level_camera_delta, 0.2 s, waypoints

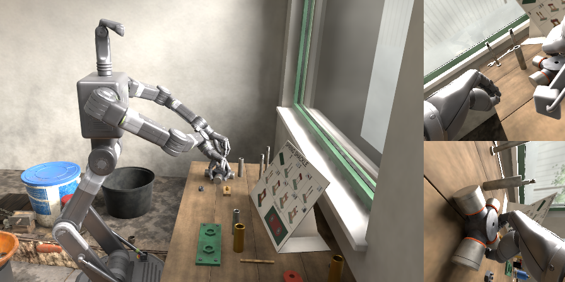R 51 711 1498, -5 77 -63, 99 -5 -13, 49, tips 15 14 124, 24 79 125, 7 79 126, -10 41 60, -22 40 55. L 83 686 1734, 25 93 -27, -93 31 22, 0, tips 15 -41 124, 23 -50 125, 6 -50 125, -10 -41 60, -21 -40 54. Base. Camera 739, 1 33 94, 100 -3 0

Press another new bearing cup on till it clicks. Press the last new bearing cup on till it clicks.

R499487500501500500499t500501500i500500500m500500500r500498503l501500503 L500500500t500496499i499502499m500502499r500500500l500500500
